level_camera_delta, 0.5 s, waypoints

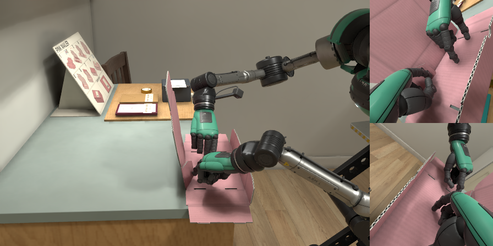R 74 480 953, 0 100 -1, 2 -1 -100, 50, tips 14 2 124, 15 91 125, 6 43 72, -10 40 65, -22 39 59. L 68 487 798, -21 96 16, 75 26 -61, 0, tips 32 -78 95, 29 -110 121, 5 -40 64, -10 -38 59, -22 -37 55. Base. Camera 1347, 0 36 93, 100 -1 0

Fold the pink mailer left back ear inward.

R501515502501500499497t501502500i500498500m500500499r500500500l500500500 L501471457500532499500t500500500i499500500m500500500r500501500l500500500
